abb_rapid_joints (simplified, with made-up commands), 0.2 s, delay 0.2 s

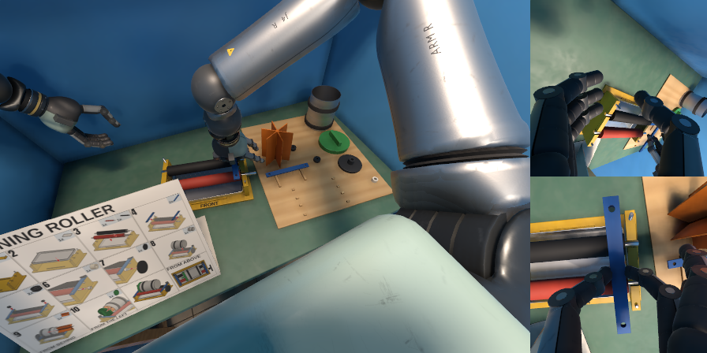R joints 124 20 -127 117 -62 -2 -73, 536 -129 948, 34 -10 -93, -27 -96 1, 11, tips 0 -16 144, 23 78 145, 0 13 146, -23 88 141. L joints 105 23 -117 45 -56 47 -125, 758 189 1011, 17 -51 -85, 27 -80 53, 38, tips 0 29 145, 23 -27 147, 0 -27 147, -23 -27 146. Torso joints 697. Base. Head -27 54. Camera 122 -33 1414, 53 -27 -81, -45 -89 0
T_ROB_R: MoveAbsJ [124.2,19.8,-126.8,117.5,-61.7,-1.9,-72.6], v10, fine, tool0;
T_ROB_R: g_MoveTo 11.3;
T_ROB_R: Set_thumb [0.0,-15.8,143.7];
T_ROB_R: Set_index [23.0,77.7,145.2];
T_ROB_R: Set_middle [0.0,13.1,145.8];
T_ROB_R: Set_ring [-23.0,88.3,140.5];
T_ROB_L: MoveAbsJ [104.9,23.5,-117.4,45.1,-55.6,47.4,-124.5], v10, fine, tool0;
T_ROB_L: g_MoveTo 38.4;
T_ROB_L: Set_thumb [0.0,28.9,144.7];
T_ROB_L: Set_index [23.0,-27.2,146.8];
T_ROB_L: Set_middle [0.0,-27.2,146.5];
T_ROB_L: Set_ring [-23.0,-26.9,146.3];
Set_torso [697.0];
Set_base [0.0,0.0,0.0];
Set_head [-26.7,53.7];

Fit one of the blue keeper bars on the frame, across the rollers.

T_ROB_R: MoveAbsJ [123.0,21.5,-126.9,118.4,-62.1,-3.7,-73.1], v60, fine, tool0;
T_ROB_R: g_MoveTo 0.4;
T_ROB_R: Set_thumb [0.0,-6.8,140.7];
T_ROB_R: Set_index [23.0,76.5,144.7];
T_ROB_R: Set_middle [0.0,-2.9,138.8];
T_ROB_R: Set_ring [-23.0,87.3,140.5];
T_ROB_L: MoveAbsJ [104.9,23.3,-117.5,44.9,-55.6,47.5,-124.5], v10, fine, tool0;
T_ROB_L: g_MoveTo 38.7;
T_ROB_L: Set_thumb [0.0,29.4,144.3];
T_ROB_L: Set_index [23.0,-27.1,146.8];
T_ROB_L: Set_middle [0.0,-27.3,146.4];
T_ROB_L: Set_ring [-23.0,-26.9,146.1];
Set_base [0.0,-0.1,0.0];
